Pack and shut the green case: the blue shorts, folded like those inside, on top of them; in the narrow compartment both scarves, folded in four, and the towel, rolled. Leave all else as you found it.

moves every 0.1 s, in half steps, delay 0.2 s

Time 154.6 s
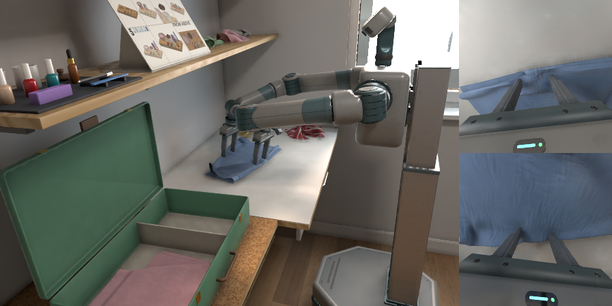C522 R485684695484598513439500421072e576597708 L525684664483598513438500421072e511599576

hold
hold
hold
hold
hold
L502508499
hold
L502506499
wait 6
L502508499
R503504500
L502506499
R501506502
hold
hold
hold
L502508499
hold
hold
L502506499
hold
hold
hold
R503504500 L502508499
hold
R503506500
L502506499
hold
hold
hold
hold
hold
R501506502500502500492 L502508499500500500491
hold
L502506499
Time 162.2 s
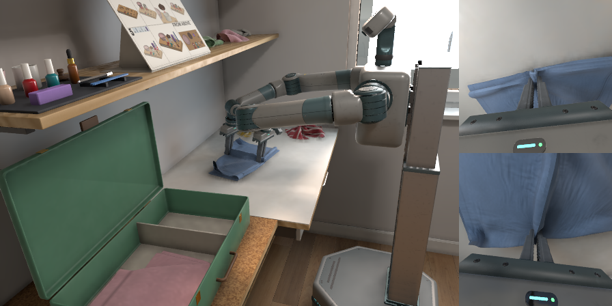C522 R485684695483598513438500421007e576597708 L525684664483598513438500421009e511600576

hold
hold
R501506502
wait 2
R503500500 L503502497
R503494500 L503494497
R504484499 L505484496
R506472498501502502500 L506472495502502499500
R507460496 L508462493
R507452496 L508454493
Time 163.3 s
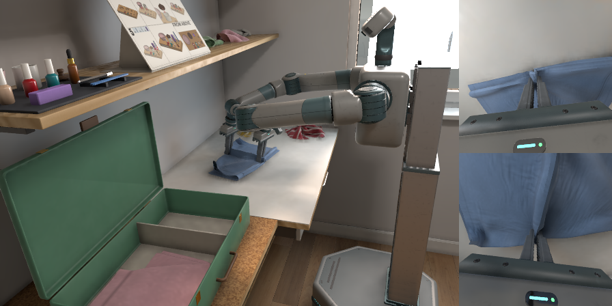C522 R485684695484598512438500421007e576597709 L525683664483598513438500421008e511599576

R507446496 L508448493
R507446496501500502500 L508446493
R507450496 L508450493
R507456496 L508456493e497474497
R506464498 L506462495e497474497
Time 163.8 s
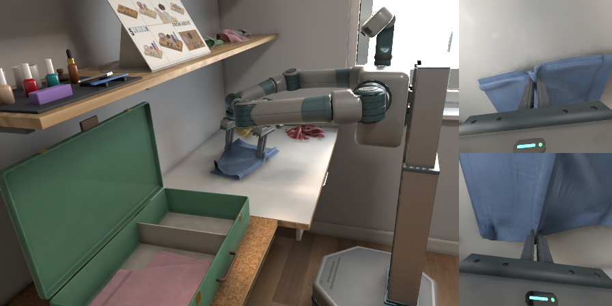C522 R486675695483598513438500422007e577591711 L526675663483598514438500422008e510595574

R505472496 L506472498
R503482497 L506482498
hold
L502494499
hold
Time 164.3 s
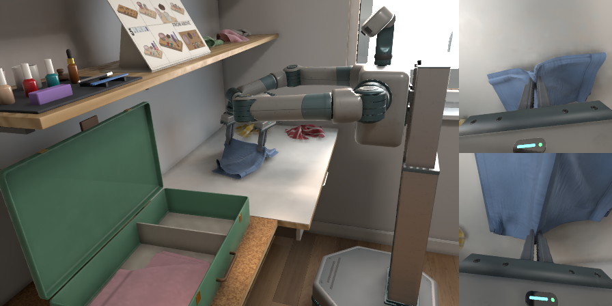C522 R487669694483598513438500422007e578587713 L527669662483598514438500422008e510590574

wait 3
L503498497501500502500
R503492497501502502500 L503494497
R505484496 L506484498
R506470495503502503500 L507470496501500502500
R509456492503500503500 L510454494503502503500
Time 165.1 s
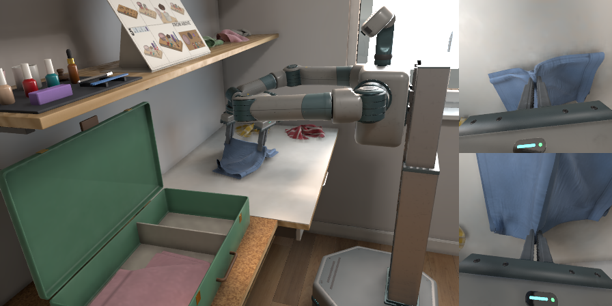C522 R486668694483598514438500422007e578587713 L527668662483598514438500422008e510589574

R514442488504500505500 L515442490504502505500
R520430486504500505500 L518432484504502505500
R524426482504502505500 L523426480504502505500
R530426480504502505500 L525426476504500505500
R533428477504504505500 L526428472504502505500e497452481
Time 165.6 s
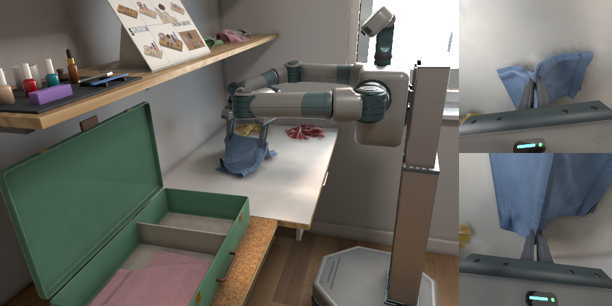C522 R488660693480597516437500422007e579582715 L528660661481597516437500422008e509585572

R534432476505506503500 L528432471504506505500
R539434475504510502500 L531434466503510503500
R542438472504512502500 L531438460501512502500
R548440470501514502500 L535440454501514502500
R554444467501514502500 L536444450501514502500
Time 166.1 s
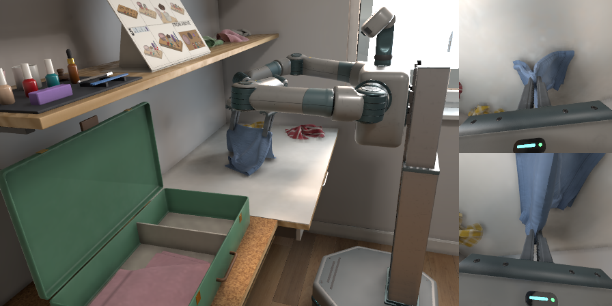C522 R494646689478596519435500424007e583573718 L533646656479596519435501424008e508576569

R556448467501514502500 L537448448503514503500
R555454469503514503500 L535456446501514502500
R549462471501512502500 L531462453501512502500
R540472476501510502500 L524472461500510503500
R528480484 L518480472
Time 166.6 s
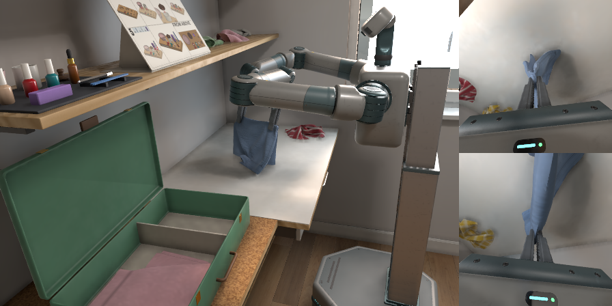C522 R504636683479595522428500431007e586565720 L540636647479595522428501430008e508569561

R516490491
L506494492500502500500
hold
hold
hold
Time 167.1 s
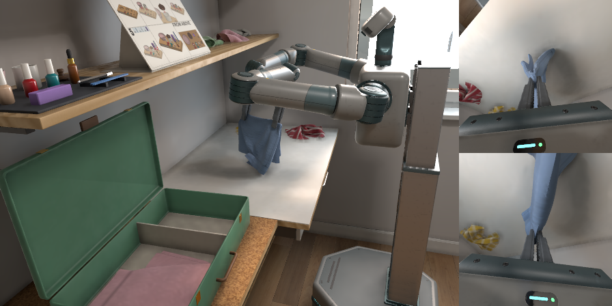C522 R509632680479595523425500434007e587563720 L543632641479595523425500433008e507566558

hold
hold
hold
hold
hold
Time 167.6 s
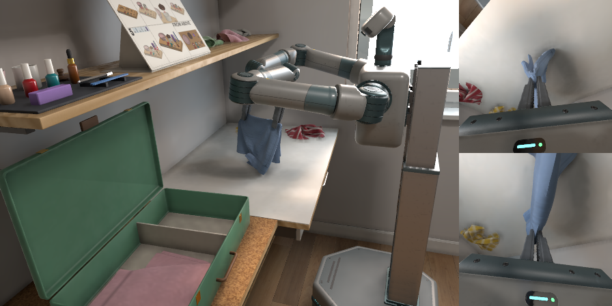C522 R509632680479595523425500434007e587562720 L543632641479595523425500434008e507566557

hold
hold
hold
hold
hold
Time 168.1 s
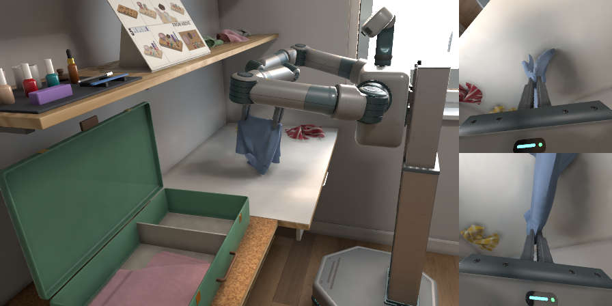C522 R509632680479595523425500434007e587562720 L543632641479595523425500434008e507566557

hold
hold
hold
hold
hold
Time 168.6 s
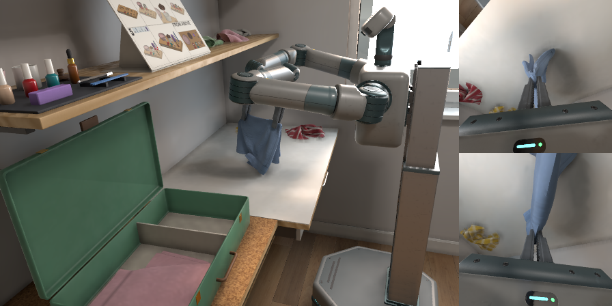C522 R509632680479595523425500434007e587562720 L543632641479595523425500434008e507566557

hold
hold
hold
hold
hold
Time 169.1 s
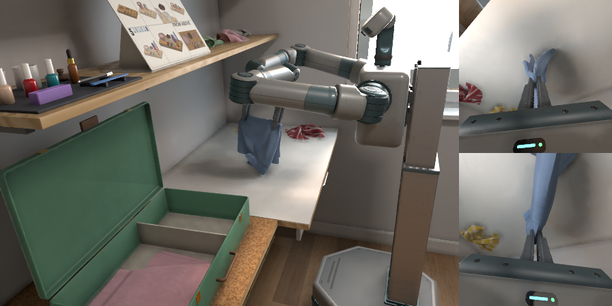C522 R509632680479595523425500434007e587562720 L543632641479595523425500434008e507566558

hold
hold
hold
hold
hold
hold
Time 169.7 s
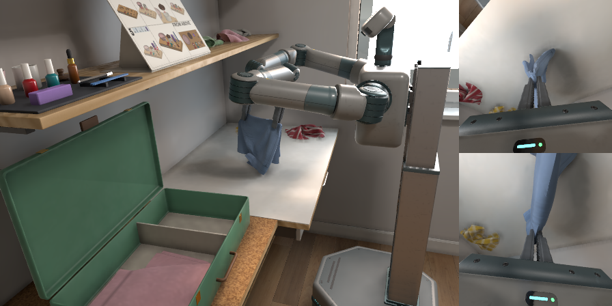C522 R509632680479595523425500434007e587562720 L543632641479595523425500434008e507566558

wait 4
R509494498498504501500 L505492493498504501500
R517488496497508503500 L508486488497508503500
R532480494495514504500 L510478478495514504500
R542472490492520507500 L512472471491520505500
R552466490490526506500 L511466464490526506500
R555460487488530508500e531478524 L510460460488528508500
R556458486485532507500e530478522 L507456459487530509500
